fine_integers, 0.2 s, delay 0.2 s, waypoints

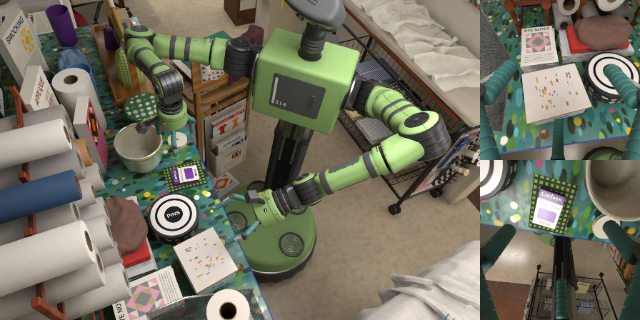R 353 -295 1175, 1 0 -100, -5 -100 0, 102. L 570 -39 1200, 55 -70 -45, -57 -71 41, 102. Camera 949 100 2055, -56 -17 -81, -37 93 6
35283,-29530,117546,31385,-728,99,10200,56952,-3870,119964,21726,-4645,10542,10172

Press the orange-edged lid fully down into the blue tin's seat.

done
